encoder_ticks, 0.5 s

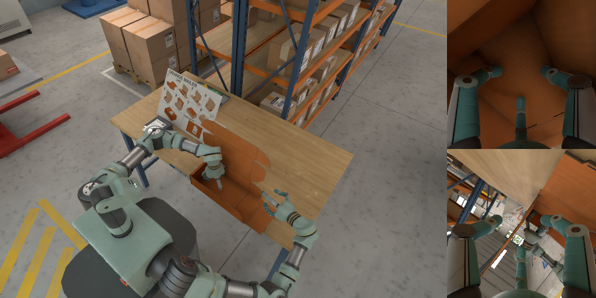R joints 36 46 -19 83 -90 84 -2, 568 -244 889, 32 90 -30, -95 31 -8, 74, tips 0 -45 147, 39 23 147, -39 22 146. L joints 85 17 -89 94 -135 107 42, 519 30 821, 11 0 -99, 99 -2 11, 73, tips 0 45 147, 39 -22 147, -38 -23 147. Torso joints 266. Base. Camera -48 -450 1952, 51 39 -76, 62 -78 1
2460,2567,1834,2992,1026,3000,2020,74,0,-45,147,39,23,147,-39,22,146,3016,2244,1035,3119,511,3264,2523,73,0,45,147,39,-22,147,-38,-23,147,266,0,0,2048

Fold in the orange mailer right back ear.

2401,2517,1826,3099,975,2882,2165,74,0,-45,147,38,22,147,-39,22,146,3007,2247,1033,3124,504,3257,2532,73,0,45,147,37,-29,147,-35,-22,147,266,0,0,2048
